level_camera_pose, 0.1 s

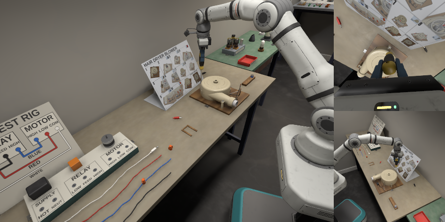R 166 468 1020, 0 100 0, 4 0 100, 32. Base. Camera 701, -5 64 77, 100 8 0
R542617505500600500504500600032 B500500500

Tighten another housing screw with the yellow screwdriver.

R541617505499600500553500585022
